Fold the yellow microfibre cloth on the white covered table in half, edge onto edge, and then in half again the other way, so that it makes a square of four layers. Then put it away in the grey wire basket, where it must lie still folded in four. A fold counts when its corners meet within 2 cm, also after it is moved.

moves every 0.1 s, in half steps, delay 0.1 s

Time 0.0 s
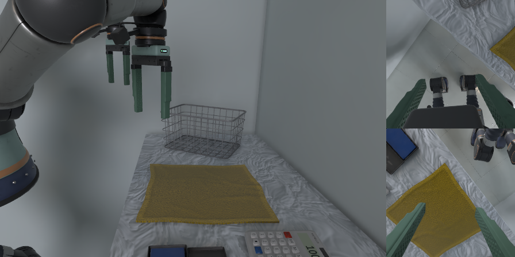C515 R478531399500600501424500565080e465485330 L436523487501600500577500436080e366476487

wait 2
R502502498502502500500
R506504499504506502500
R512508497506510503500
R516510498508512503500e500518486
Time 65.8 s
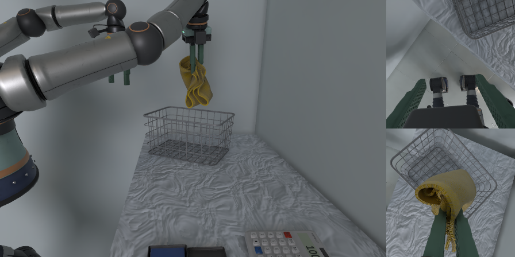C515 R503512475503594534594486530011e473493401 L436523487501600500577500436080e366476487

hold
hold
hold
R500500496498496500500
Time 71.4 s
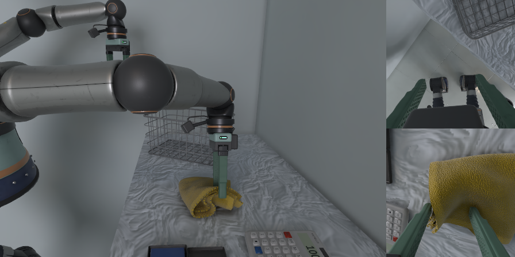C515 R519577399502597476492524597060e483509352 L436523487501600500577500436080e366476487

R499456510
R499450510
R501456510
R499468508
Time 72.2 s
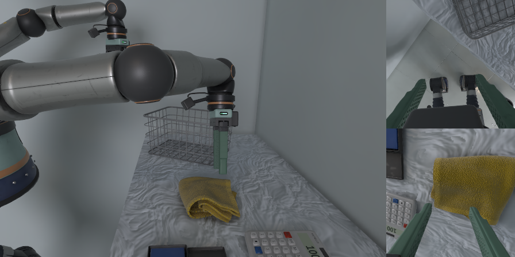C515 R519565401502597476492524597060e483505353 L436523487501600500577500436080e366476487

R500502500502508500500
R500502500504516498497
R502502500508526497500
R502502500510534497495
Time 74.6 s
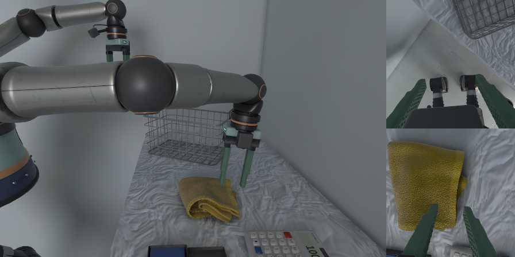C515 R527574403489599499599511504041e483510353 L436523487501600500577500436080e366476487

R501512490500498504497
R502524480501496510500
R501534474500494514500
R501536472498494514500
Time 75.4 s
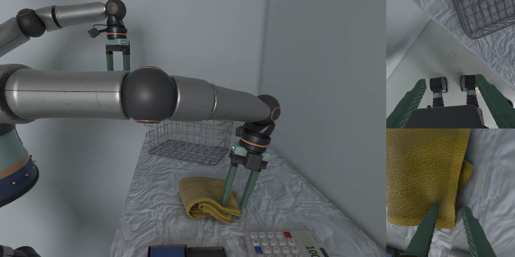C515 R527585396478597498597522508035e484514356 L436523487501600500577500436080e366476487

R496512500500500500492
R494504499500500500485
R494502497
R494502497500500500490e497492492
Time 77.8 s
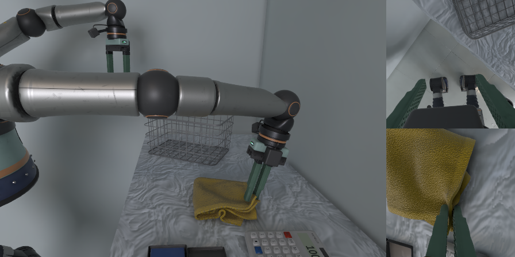C515 R538582395477597498597523509007e485517373 L436523487501600500577500436080e366476487

hold
hold
hold
hold
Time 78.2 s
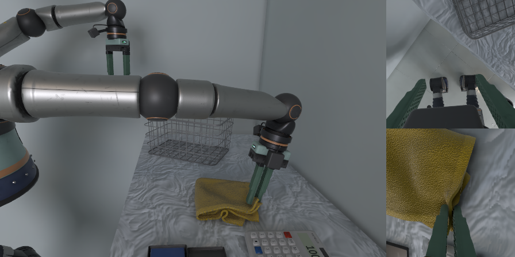C515 R539583395478597498597522509007e485517373 L436523487501600500577500436080e366476487

hold
hold
hold
hold
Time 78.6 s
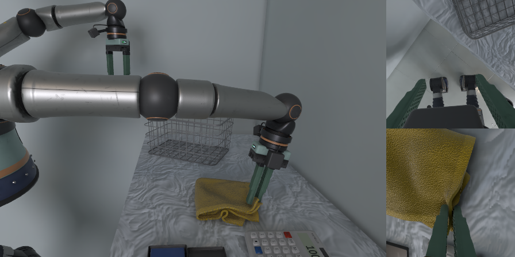C515 R539583395478597498597522509007e485517373 L436523487501600500577500436080e366476487

hold
R500500500500500500533
hold
hold
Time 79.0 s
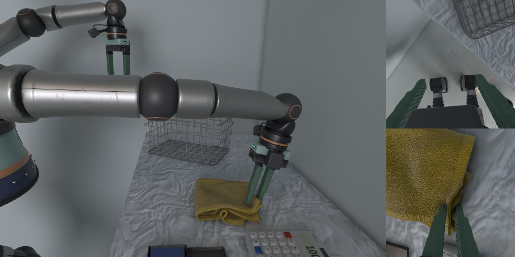C515 R539583395478597498597522509022e485517373 L436523487501600500577500436080e366476487

hold
hold
hold
hold
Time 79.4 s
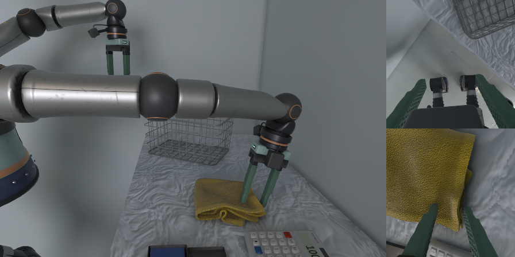C515 R539583395478597498597522509040e485517373 L436523487501600500577500436080e366476487

hold
R497490508500500498500
R492476517501500494500
R487464525501500490500
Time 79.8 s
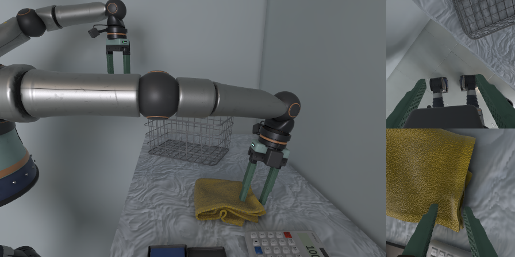C515 R538580397480598498598520509040e485514370 L436523487501600500577500436080e366476487

R487460527501500488500
R489466523501500490500
R492476517501500492500
R495488509
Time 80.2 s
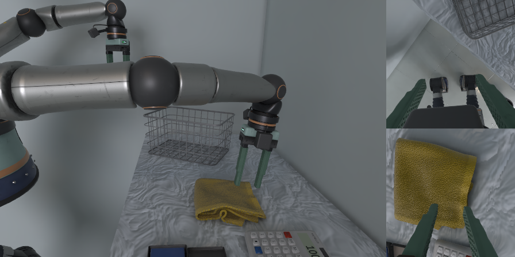C515 R536573402488599499599512509040e484509362 L436523487501600500577500436080e366476487

hold
hold
R506506517500504500500
R512510536500508502500
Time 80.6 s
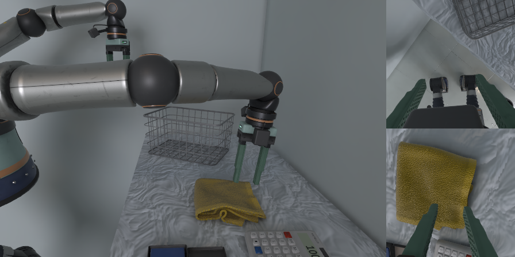C515 R536573404488599499599512508040e485509364 L436523487501600500577500436080e366476487

R518516552500510502500
R520518557500510502500
R515514542500508500500
R509508527
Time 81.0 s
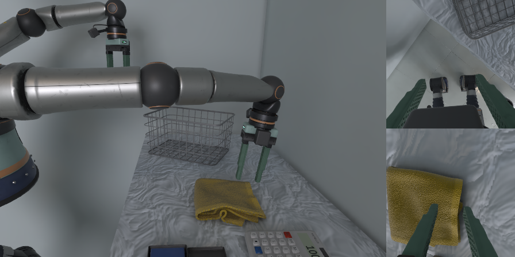C515 R539576414486599500599514501040e484514383 L436523487501600500577500436080e366476487

R508504517500504500500e481526578
R502506516e474532586
Re482520548
R500500500
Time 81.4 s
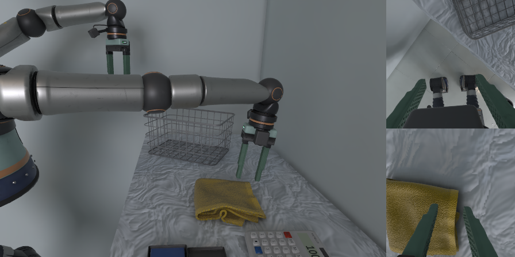C515 R540577418486599500599514499040e480519396 L436523487501600500577500436080e366476487

hold
hold
hold
R504512496500500498500e512490461
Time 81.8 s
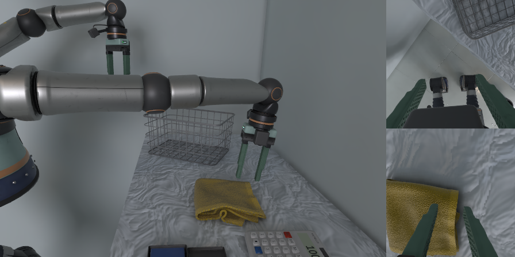C515 R540577418486599500599514499040e480518396 L436523487501600500577500436080e366476487

R505524494500498496500
R501528492500496496500
R498530496500496496500
R498532498
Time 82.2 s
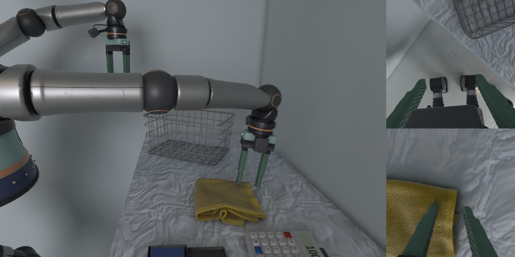C515 R540583417489599500599511501040e483517384 L436523487501600500577500436080e366476487

R498530498
R498524500500500500490
R496516500
R492514499500500498482
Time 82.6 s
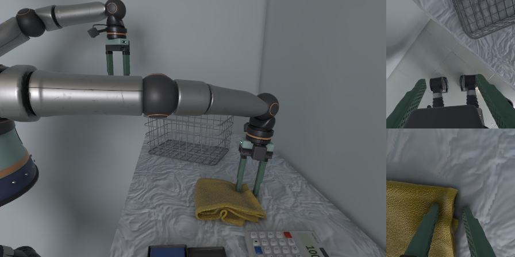C515 R539586416489599500599511501031e484518383 L436523487501600500577500436080e366476487

R492514499500500498500
R494514499500500498490
R492516499500500500490
R494516499500500498493
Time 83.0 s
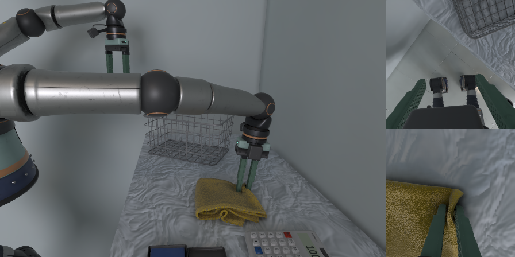C515 R537586416489599500599511501012e485516378 L436523487501600500577500436080e366476487

R494518499500500498494
R496518498
hold
hold
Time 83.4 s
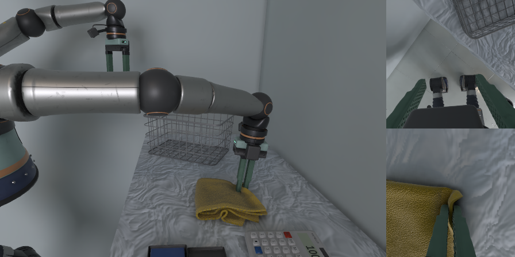C515 R536586416490599501599510501007e485515375 L436523487501600500577500436080e366476487

hold
R496514498
R490500497498498500500
R484480496
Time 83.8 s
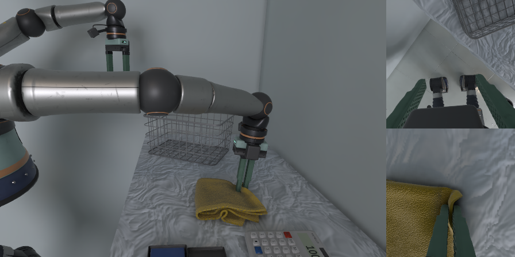C515 R535586416490600500600510502006e485515374 L436523487501600500577500436080e366476487

R478456496498500498490
R474436497498500496500
R468430496499500494500
R460430498501500494500
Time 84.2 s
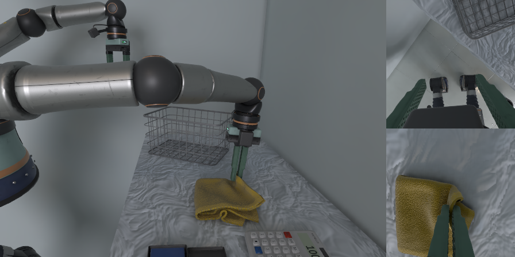C515 R530574416494600499600506502005e484508364 L436523487501600500577500436080e366476487

R450434496
R442440498e489474458
R434448497500498502500
R426456496500496504500
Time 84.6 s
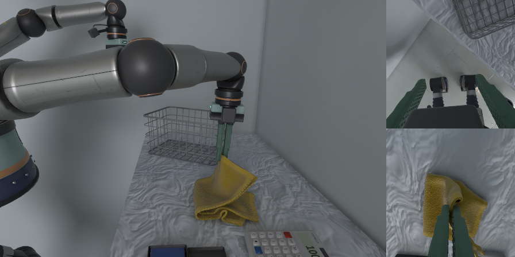C515 R517560415495600500600505502005e482503354 L436523487500600500577500436080e366476487

R418468495499494506500
R416482495
R416500495500496500500
R416514495501496494500
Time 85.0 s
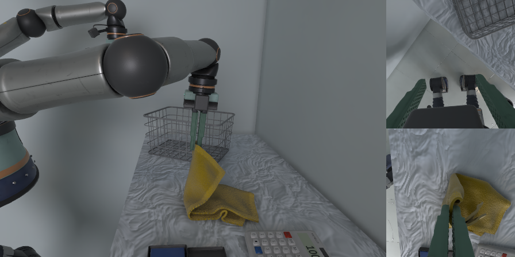C515 R499556413494600500600506506005e480503346 L436523487501600500577500436080e366476487

R420526495501496492500
R426534496501496492500
R438540497501496490500
R450544496501496488500
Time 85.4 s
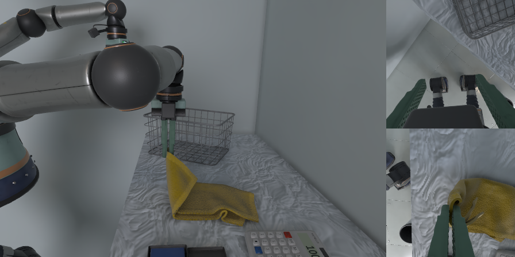C515 R483563412502600500600498508005e479506341 L436523487501600500577500436080e366476487

R458548497501498488500
R462550496501498488500e500504502
R464552496501498488500
R466548498501498488500
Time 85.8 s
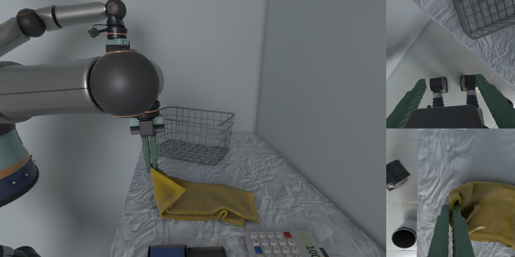C515 R475574412511599501599489510005e479508341 L436523487501600500577500436080e366476487

R472542499501500490500
R478534498501500492500
R486518498
hold
